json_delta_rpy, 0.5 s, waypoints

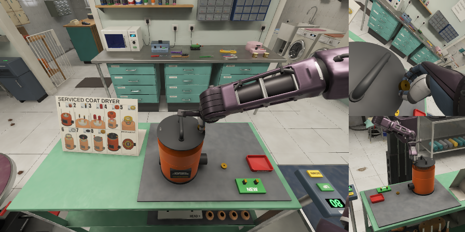R 482 -136 282, -1 0 -100, 97 -25 -1, 19, tips 13 23 104, 20 55 105, 5 55 105, -8 33 49, -18 34 44. Base. Camera 135 -10 653, 75 -6 -66, -8 -100 0

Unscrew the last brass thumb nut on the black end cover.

{"arm": {"position": {"x": 0.1, "y": -0.9, "z": -0.6}, "rotation": {"roll": 0.0, "pitch": -0.1, "yaw": 57.5}, "grip": 0.06, "thumb": {"thumb_x": 1.0, "thumb_y": 18.9, "thumb_z": -5.9}, "index": {"index_x": -1.7, "index_y": -11.1, "index_z": -3.0}, "middle": {"middle_x": 0.7, "middle_y": -8.9, "middle_z": -2.9}, "ring": {"ring_x": 0.0, "ring_y": 0.7, "ring_z": -0.8}, "little": {"little_x": -0.1, "little_y": 1.3, "little_z": -1.3}}, "base": {"forward": 0.1, "left": 0.1, "turn_left": 0.0}}
